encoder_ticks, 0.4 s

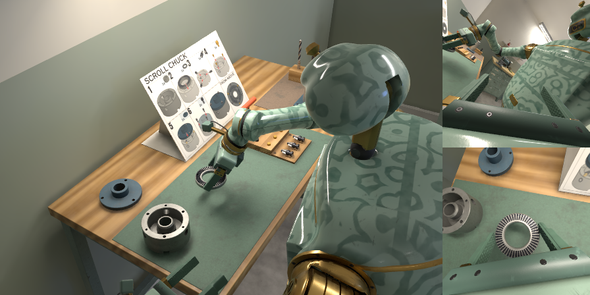R joints 33 57 -38 127 72 -92 -117, 457 -256 79, 48 14 -87, 28 -96 0, 89. L joints 24 48 -41 106 -57 91 -94, 300 109 175, -41 -89 21, -75 46 47, 110. Torso joints 343. Base. Camera 51 568 897, 32 -72 -62, -92 -39 -2
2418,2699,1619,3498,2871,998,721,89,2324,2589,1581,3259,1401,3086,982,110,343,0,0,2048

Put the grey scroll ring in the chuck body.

2563,2500,1517,3456,2898,786,885,79,2323,2590,1582,3261,1402,3084,983,110,343,0,0,2048
